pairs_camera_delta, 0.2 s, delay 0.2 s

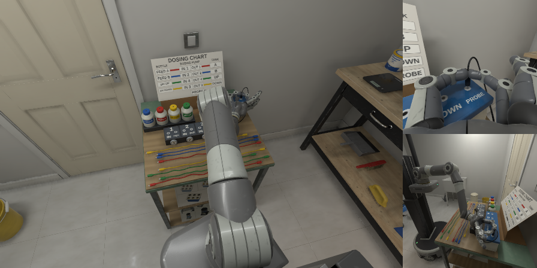R 243 -240 1159, 36 -78 51, 93 28 -23, 0, tips 0 -15 159, 30 95 176, 0 5 161, -30 95 176. Base. Head -28 50. Camera 1665, 0 -64 -77

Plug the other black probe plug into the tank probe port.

position x=-1 y=+9 z=+0 rotation rx=-0.1 ry=+0.0 rz=+0.0 thumb thumb_x=+0 thumb_y=+17 thumb_z=-11 middle middle_x=+0 middle_y=-26 middle_z=-20 | base forward=+0 left=+0 turn_left=+0.0
